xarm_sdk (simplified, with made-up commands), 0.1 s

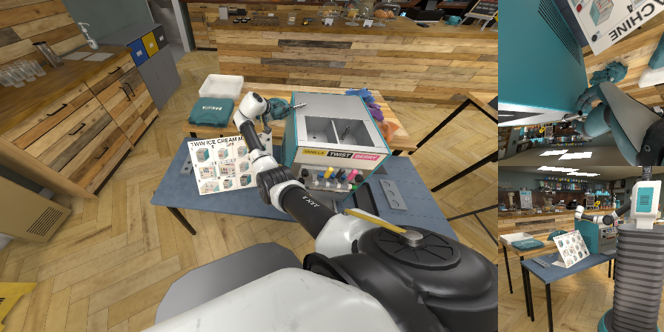R 619 -420 1118, 5 -100 3, 50 0 -86, 26, tips 15 26 124, 24 67 125, 6 67 125, -10 40 65, -21 39 60. Base. Head -20 52. Camera 64 -29 1544, 58 -21 -79, -34 -94 0
arm.set_servo_cartesian([619.1, -419.7, 1118.5, -87.8, 30.1, -175.9])
arm.set_gripper_position(232)
arm.move_thumb(15.1, 26.2, 124.1)
arm.move_index(23.7, 67.4, 125.1)
arm.move_middle(6.2, 67.5, 125.3)
arm.move_ring(-9.6, 40.0, 65.5)
arm.move_little(-21.3, 38.7, 59.6)
base.move(0.0, 0.0, 0.0)
head.move(-20.0, 51.7)

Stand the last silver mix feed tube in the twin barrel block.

arm.set_servo_cartesian([619.0, -423.4, 1118.3, -87.8, 30.1, -175.9])
arm.set_gripper_position(233)
arm.move_thumb(15.3, 26.5, 124.2)
arm.move_index(23.7, 67.7, 125.2)
arm.move_middle(6.2, 67.7, 125.3)
arm.move_ring(-9.6, 40.1, 65.4)
arm.move_little(-21.1, 38.8, 59.7)
base.move(-0.1, 0.0, 0.0)
